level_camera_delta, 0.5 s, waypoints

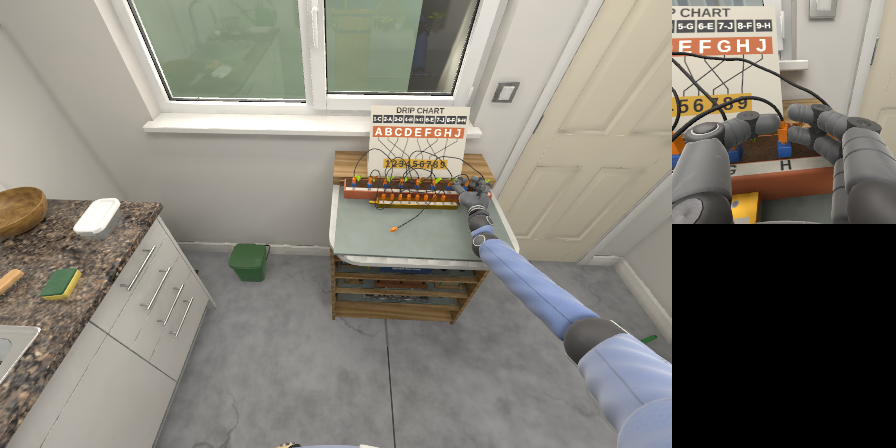R 551 757 962, 14 0 99, 98 10 -14, 7, tips 0 -16 159, 15 13 160, -15 15 161. Base. Camera 1711, 0 73 68, 100 0 0

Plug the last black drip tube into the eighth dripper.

R500500500500500500493t500507496i500493497m500494496 B500500500
